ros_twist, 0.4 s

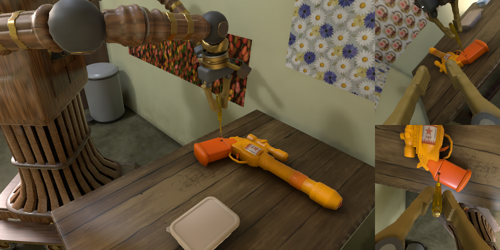R 613 -122 162, 13 1 -99, -77 -63 -11, 12. L 616 58 204, 35 -90 -24, -88 -23 -41, 28. Camera 570 -762 521, -6 83 -55, 100 6 -1

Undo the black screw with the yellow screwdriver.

right_twist: {linear: {x: 0.009, y: -0.002, z: -0.031}, angular: {x: 0.00, y: 0.00, z: 0.04}}
right_gripper: {position: 0.000}
left_twist: {linear: {x: 0.000, y: 0.000, z: 0.000}, angular: {x: 0.00, y: 0.00, z: 0.00}}
left_gripper: {position: 0.028}
